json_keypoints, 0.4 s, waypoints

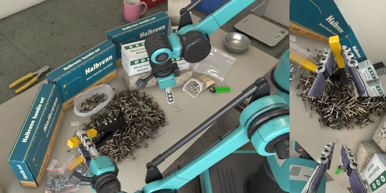R 509 -83 95, -22 -18 -96, 23 -96 13, 20. L 783 111 105, 49 -86 -13, -23 -27 93, 21. Camera 631 619 870, -4 -67 -74, -100 1 4
{"right": {"points": [535.3, -61.8, 210.5, 504.0, -64.2, 92.9, 513.2, -102.8, 98.1]}, "left": {"points": [724.6, 214.8, 121.1, 778.6, 105.8, 124.4, 788.0, 117.0, 85.9]}}

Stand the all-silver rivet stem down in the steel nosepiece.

{"right": {"points": [519.7, -106.0, 173.2, 479.7, -77.6, 61.9, 472.1, -116.9, 61.7]}, "left": {"points": [724.2, 214.6, 121.6, 780.7, 108.5, 114.6, 785.3, 114.1, 96.0]}}
